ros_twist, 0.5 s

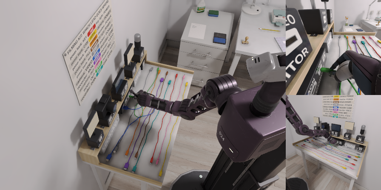R 262 -625 821, 47 -43 -77, -78 -61 -14, 0, tips 10 33 103, 14 45 105, 6 37 57, -8 33 52, -16 30 48. Base. Camera 555 289 2048, -22 -58 -78, -93 36 0

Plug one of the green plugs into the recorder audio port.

twist: {linear: {x: 0.003, y: -0.001, z: 0.001}, angular: {x: 0.03, y: -0.03, z: -0.08}}
gripper: {position: 0.000}
thumb: {thumb_x: -0.001, thumb_y: -0.027, thumb_z: 0.007}
index: {index_x: -0.004, index_y: 0.028, index_z: 0.007}
middle: {middle_x: 0.000, middle_y: 0.000, middle_z: 0.005}
ring: {ring_x: 0.000, ring_y: 0.001, ring_z: 0.002}
little: {little_x: -0.002, little_y: 0.002, little_z: 0.001}
cmd_vel: {linear: {x: 0.000, y: 0.000}, angular: {z: 0.000}}
